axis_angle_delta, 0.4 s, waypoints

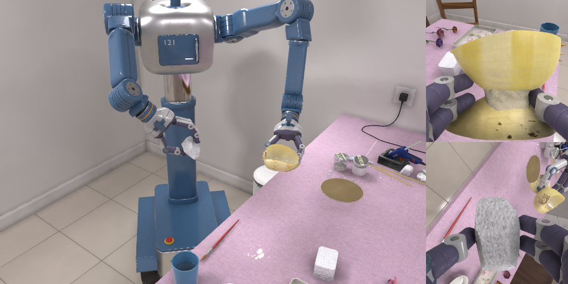R 676 -9 287, -2 70 -71, -9 71 70, 40, tips 0 -29 146, 12 28 147, -12 28 146. L 660 296 201, 82 -34 -46, -41 -91 -5, 52, tips 0 38 145, 12 -32 147, -12 -30 147. Camera 1674 -74 835, -87 12 -48, 14 99 0

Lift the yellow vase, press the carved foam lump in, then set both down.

right position: -0.1 -0.1 -0.1; rotation: -0.62 0.78 -0.07 0.6; gripper: 3.7; thumb: 0.0 0.2 0.0; index: 0.0 -0.2 0.0; middle: 0.0 -0.1 0.0
left position: 2.0 -7.3 1.0; rotation: -0.05 -0.26 -0.96 26.0; gripper: 3.7; thumb: 0.0 -3.0 -0.8; index: 0.0 2.6 -0.7; middle: 0.0 2.4 -0.7
